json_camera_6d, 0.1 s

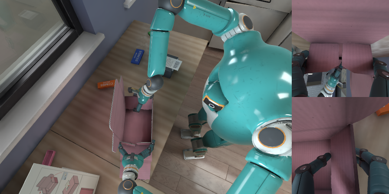R -57 39 865, -41 44 80, 5 -87 50, 51, tips 0 -32 145, 12 36 146, -12 37 147. L -47 217 773, 7 -49 87, -100 -4 6, 126, tips 0 82 140, 12 -82 141, -12 -83 140. Base. Camera 824, -4 -47 -88
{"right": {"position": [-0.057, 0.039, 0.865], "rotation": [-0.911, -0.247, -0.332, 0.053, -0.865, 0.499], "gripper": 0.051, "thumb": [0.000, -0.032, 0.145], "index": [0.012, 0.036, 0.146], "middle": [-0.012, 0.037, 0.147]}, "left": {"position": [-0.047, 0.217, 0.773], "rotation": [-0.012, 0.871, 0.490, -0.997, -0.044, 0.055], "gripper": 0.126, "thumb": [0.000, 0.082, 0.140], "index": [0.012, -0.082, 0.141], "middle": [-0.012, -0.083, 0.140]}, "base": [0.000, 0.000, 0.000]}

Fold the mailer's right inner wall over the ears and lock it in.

{"right": {"position": [-0.059, 0.036, 0.869], "rotation": [-0.913, -0.228, -0.338, 0.037, -0.871, 0.490], "gripper": 0.012, "thumb": [0.000, -0.008, 0.136], "index": [0.012, 0.012, 0.140], "middle": [-0.012, 0.013, 0.141]}, "left": {"position": [-0.047, 0.217, 0.775], "rotation": [-0.009, 0.871, 0.491, -0.997, -0.042, 0.058], "gripper": 0.126, "thumb": [0.000, 0.074, 0.144], "index": [0.012, -0.066, 0.147], "middle": [-0.012, -0.075, 0.144]}, "base": [0.000, 0.000, 0.000]}
